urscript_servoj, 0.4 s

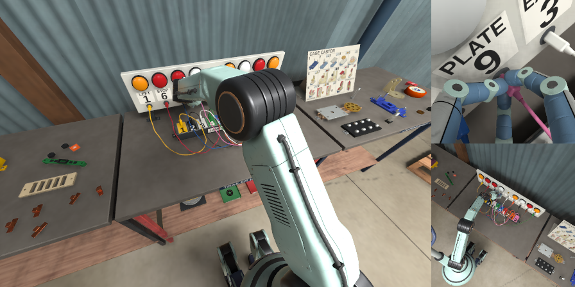R joints -14 33 76 -69 34 -130, 731 60 127, 73 -33 -60, -68 -38 -63, 3, tips 0 -2 140, 12 3 144, -11 8 143. Torso joints 160. Base. Head -18 50. Camera 49 186 567, 62 -20 -76, -31 -95 0
servoj([-0.2482, 0.5703, 1.3197, -1.2035, 0.5902, -2.2750])
rq_move(250)
set_thumb([0.000, -0.002, 0.140])
set_index([0.012, 0.003, 0.144])
set_middle([-0.011, 0.008, 0.143])
set_torso([0.160])
set_base([0.000, 0.000, 0.0000])
set_head([-0.3188, 0.8665])

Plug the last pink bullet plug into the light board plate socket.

servoj([-0.2455, 0.5575, 1.3556, -1.2435, 0.5704, -2.2326])
rq_move(230)
set_thumb([0.000, 0.008, 0.133])
set_index([-0.017, -0.009, 0.123])
set_middle([0.016, -0.008, 0.125])
set_base([0.001, 0.000, -0.0003])
set_head([-0.3174, 0.8660])
